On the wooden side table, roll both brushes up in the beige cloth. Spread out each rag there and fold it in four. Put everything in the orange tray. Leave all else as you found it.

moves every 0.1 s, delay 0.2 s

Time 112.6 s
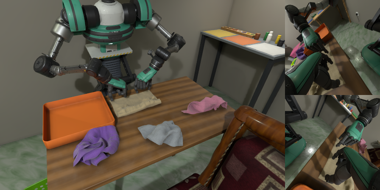C535 R467635437500600499589500545038t515510624i515583626m506543574r490540566l479539560e373602458 L499634453501600500589499545038t515489624i515417625m506456574r490460566l479461559e554595537

hold
R500501500 L500501500
R500502500 L500503500
R500504501 L499504500
R500504501 L499504500
R500504501 L499504500
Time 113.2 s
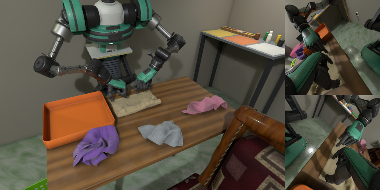C535 R467635437500600499589500545038t515510624i515583626m506543574r490540566l479539560e373602458 L499634453501600500589499546038t515489624i515417625m506456574r490460566l479461559e554596537

L500503500
R500501501
hold
L500500500
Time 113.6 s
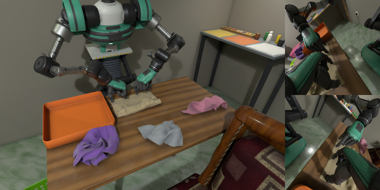C535 R467637437500600499589500545038t515510624i515583626m506543574r490540566l479539560e373603459 L499636452501600500589499546038t515489624i515417625m506456574r490460566l479461559e554596537

R500500500
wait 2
R500501500 L500500500
L500501500
hold
L500501500
L500501500
L500502500
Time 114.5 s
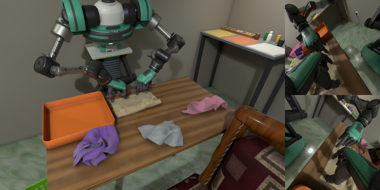C535 R467637437500600499589500545038t515510624i515583626m506543574r490540566l479539560e373603459 L499636452501600500589499546038t515489624i515417625m506456574r490460566l479461559e554596537

hold
Rt500502500i500498500 Lt500497500i500502500
Rt501507500i501494500m500500499r500500498l500500499 Lt500493500i500507500m501500499r500500499l500500499
Rt501511499i501489499m500500497r500500497l501500497 L500501501t501488499i501511499m501500497r500500497l501500497
Rt501512499i501488499r500500497 Lt501488499i501512499
Rt500510499i501487499m500500497r500500497l501501497 Lt501490499i501511499m500500497r500500497
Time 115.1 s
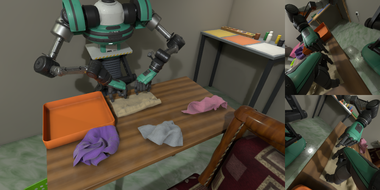C535 R467637437501600499589500545031t515516624i515580625m506543573r490540565l479539558e373603459 L499636452500600500589500546030t515484624i515421625m506456573r490460565l479461558e554596538

Rt500494500i500503500m500500503r500500502l500500502 Lt500495500i500507500m500500497r500500497l501500498
Rt499491501i499507501r500500502l500500502 Li500504500m500500497l500500498
Ri499509501 Lm500500497r500500497l500500498
Ri500507500r500500502l500500501 L501501500r500499499l500499499
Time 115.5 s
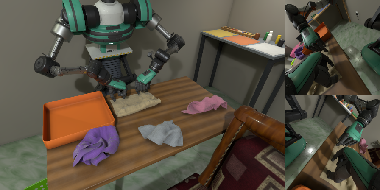C535 R467637437500600499589500545027t515518624i515576625m506543574r490540565l479539558e373603459 L498636453500600500589500546017t516475624i516430625m507456569r490460561l479461555e554596538

Rt500499500i500506500l500500501 Lm499500500
Lt499501500i499500500m500500502r500499501l500500501
R500500500 Lm500500503r500500502l500500502
Rt500503500i500499500 Lt499502500i499499500
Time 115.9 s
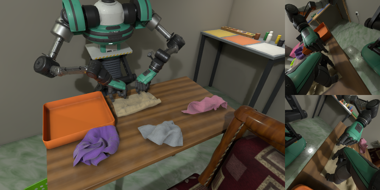C535 R467637437500600499589500545033t515514624i515581625m506543575r490540566l479539559e373603459 L499636453500600500589500546016t516475624i516430625m506456568r490459560l479460555e554596538

Rt501507499i501493499m500500499r500500499l500500499 Lt500504501i500496501m500500502r500500502l500500502
Rt501511499i501488499m500500497r500500497l500500497 Lt500507501i500493501m500501503r500500502
R501501500t501511499i501488499l501500497 Lt500508501i500492501m500501503l500500502
Rt500508499m500500497r500500497 Lt500507500i500493500m500500502r500500502
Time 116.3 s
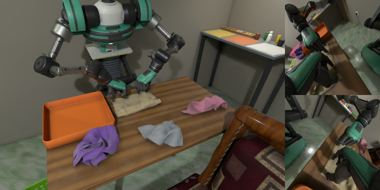C535 R467637437500600499589500545024t516521624i516575625m506543573r490540565l479539558e373603459 L499636453500600500589500546020t515478624i515428625m506457571r490459563l478460557e554596538

Rt499492501i499506501m500500502r500500502l500500502 Lt500506500i500495500m500499502r500500502l500500502
R500500500i499510501r500500502 L500500500i500496500
Ri498511501 Lr500500501
Rt500496500i499508500r500500501l500500501 Lt500501500l501501501
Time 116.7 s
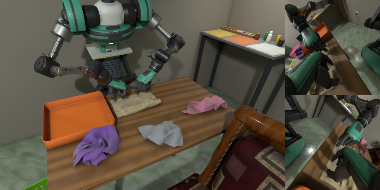C535 R467637437500600499589500545024t515520624i515574625m506543573r490540565l479539558e373603459 L499636453501600500589500546031t515485624i515422625m506457574r490460565l478460559e554596538

Lt500499500
Lt500498500
Lt500499500
Lt500496500i500504500l500500499
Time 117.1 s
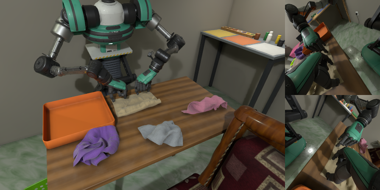C535 R467637437500600499589500545031t515516624i514581625m506543574r490540566l479539559e373603459 L499636453501600500589499546032t515485624i515421625m506456574r490460566l479461560e554596538

Ri500500501 Lt501491499i501509499m500500497r500500498l500500498
Ri501499501 Lt501488498i501512498r500500497l501500497
Li501510499m500500497
Ri501499500 Lt500495500i500504500m500500497r500500497l501500497
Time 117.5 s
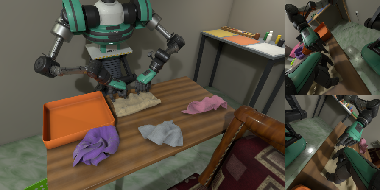C535 R467637437500600499589500545031t515516624i514580626m506543574r490540566l479539559e373603459 L499636453501600500589499546023t516480624i516427625m506456573r491460565l479461559e554596538

Ri501499500 Lt499510501i499491501m500500503r499500502l500500502
Ri501498499 Lm500501503
Lt499509501i499491501m500500504r500500502
Ri500498500 Li500495501r500500502l500500501
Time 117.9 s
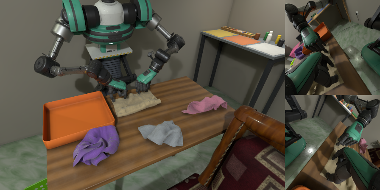C535 R467637437500600499589500545031t515516624i515580626m506543574r490540566l479539559e373603459 L499636453501600500589499546020t515478624i516428625m506457572r490460563l479461558e554596538

Ri500498500
Li500498500
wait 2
Rt500505500i500495500m500500499r500501499
Rt501510499i501491499m500500497r500500497l500501498 Li499500500
